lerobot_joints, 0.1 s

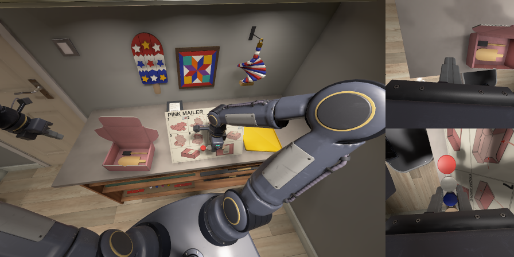R joints 4 9 8 124 -28 52 -52, 343 -230 139, 0 -1 -100, 96 -26 0, 25. L joints 28 30 9 59 -7 77 -40, 550 435 241, 20 -21 -96, -31 -94 14, 0. Torso joints 491. Base. Head -18 50. Camera 45 -23 700, 61 -20 -77, -31 -95 0
{"right_j1.pos": 4.0, "right_j2.pos": 9.0, "right_j3.pos": 8.0, "right_j4.pos": 123.7, "right_j5.pos": -28.0, "right_j6.pos": 52.4, "right_j7.pos": -52.4, "right_grip.pos": 23, "left_j1.pos": 28.0, "left_j2.pos": 30.3, "left_j3.pos": 8.7, "left_j4.pos": 59.1, "left_j5.pos": -7.3, "left_j6.pos": 77.2, "left_j7.pos": -39.5, "left_grip.pos": 0, "t1.pos": 490.7, "forward.pos": 0.0, "left.pos": 0.0, "turn_left.pos": 0.0, "pan.pos": -18.1, "tilt.pos": 50.0}

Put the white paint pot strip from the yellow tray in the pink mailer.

{"right_j1.pos": -4.4, "right_j2.pos": 15.5, "right_j3.pos": 12.1, "right_j4.pos": 120.9, "right_j5.pos": -28.5, "right_j6.pos": 53.2, "right_j7.pos": -39.9, "right_grip.pos": 20, "left_j1.pos": 28.0, "left_j2.pos": 30.3, "left_j3.pos": 8.7, "left_j4.pos": 59.1, "left_j5.pos": -7.2, "left_j6.pos": 77.2, "left_j7.pos": -39.6, "left_grip.pos": 0, "t1.pos": 490.7, "forward.pos": 0.0, "left.pos": 0.2, "turn_left.pos": 0.0, "pan.pos": -18.0, "tilt.pos": 50.0}
